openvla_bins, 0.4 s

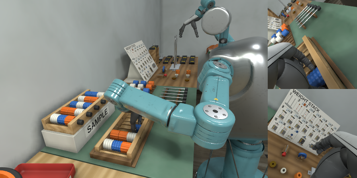R 379 -369 1195, 7 93 37, -80 -18 58, 96, tips 15 -12 123, 21 106 124, 4 106 125. L 12 155 705, 7 93 37, -34 37 -87, 29, tips 16 -17 124, 15 -78 125, 6 -44 70. Base. Camera 447, -7 -93 -37

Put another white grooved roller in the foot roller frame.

128 128 128 128 128 128 255 128 128 128 128 128 128 128 128 128 127 94 135 128 128 128 75 128 128 128 128 129 128 128 128 129 128 128 128
